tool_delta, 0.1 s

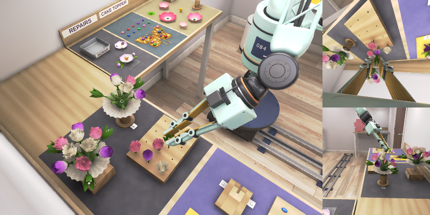R 30 601 383, -72 68 -9, 23 12 -97, 19. Camera 778, -1 77 64, 100 1 0

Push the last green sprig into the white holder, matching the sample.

R478499498505496481497
